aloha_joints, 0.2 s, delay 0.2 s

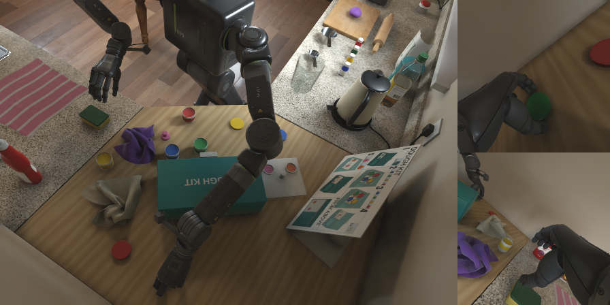R joints 92 53 -122 144 -13 -60 101, 378 -77 154, 48 28 -83, 72 42 56, 72, tips 15 3 124, 21 91 125, 4 91 125, -12 91 122, -28 92 108. L joints 80 51 -104 52 83 -33 25, 617 492 14, 1 0 -100, -97 -24 -1, 71, tips 15 -4 124, 24 -90 125, 6 -89 125, -10 -40 66, -21 -39 59. Torso joints 393. Base. Camera 697 642 988, -46 -27 -85, -67 74 12
[1.388, 0.888, -1.823, 0.914, 1.448, -0.568, 0.436, 0.74, 0.015, -0.004, 0.124, 0.024, -0.090, 0.125, 0.006, -0.089, 0.125, -0.010, -0.040, 0.066, -0.021, -0.039, 0.059, 1.611, 0.922, -2.136, 2.511, -0.223, -1.055, 1.769, 0.76, 0.015, 0.003, 0.124, 0.021, 0.091, 0.125, 0.004, 0.091, 0.125, -0.012, 0.091, 0.122, -0.028, 0.092, 0.108, 0.393, 0.000, 0.000, 0.000]

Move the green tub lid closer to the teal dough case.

[1.383, 0.882, -1.820, 0.902, 1.458, -0.569, 0.425, 0.68, 0.015, -0.008, 0.124, 0.024, -0.084, 0.126, 0.006, -0.085, 0.126, -0.010, -0.040, 0.066, -0.021, -0.039, 0.059, 1.612, 0.922, -2.136, 2.509, -0.222, -1.053, 1.769, 0.76, 0.015, 0.003, 0.124, 0.021, 0.091, 0.125, 0.004, 0.091, 0.125, -0.012, 0.092, 0.122, -0.028, 0.093, 0.108, 0.393, 0.000, 0.000, 0.000]
